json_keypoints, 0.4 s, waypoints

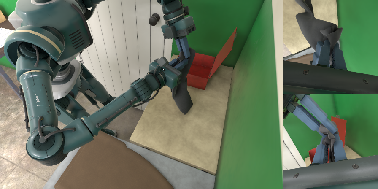R 547 -137 319, 68 74 0, 74 -68 0, 13. L 555 -126 341, 37 -34 -86, 63 -59 50, 6. Base. Camera 457 -685 752, -8 65 -75, 100 8 -4
{"right": {"points": [465.9, -225.2, 318.6, 534.7, -125.6, 319.1, 559.1, -147.9, 319.0]}, "left": {"points": [510.5, -85.0, 444.6, 563.3, -133.6, 347.5, 546.6, -118.2, 334.3]}, "base": [0.0, 0.0, 0.000]}

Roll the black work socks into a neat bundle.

{"right": {"points": [466.9, -226.6, 318.2, 541.2, -131.8, 318.8, 555.9, -145.4, 318.8]}, "left": {"points": [510.1, -84.7, 445.4, 562.2, -133.0, 347.8, 545.4, -117.5, 334.7]}, "base": [-0.2, 0.0, 0.000]}
